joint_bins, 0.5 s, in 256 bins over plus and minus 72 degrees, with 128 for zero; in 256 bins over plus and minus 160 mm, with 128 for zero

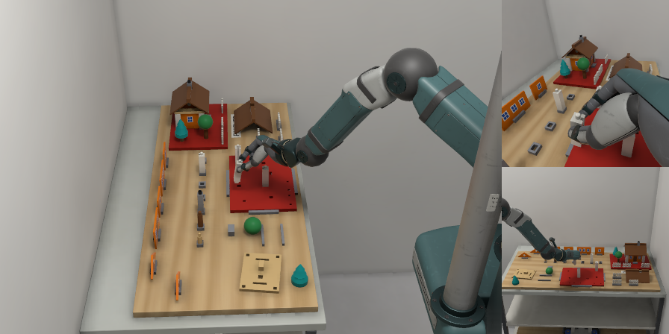R joints -44 58 90 -27 59, 557 532 116, 2 74 -68, 100 2 5, 5, tips 16 32 125, 16 59 126, 6 44 70. Torso joints 687. Base. Camera -817 529 1118, 81 -1 -59, -2 -100 -1

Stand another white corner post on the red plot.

130 136 120 128 128 0 128 128 128 128 128 128 128 128 128 128 128 128 128
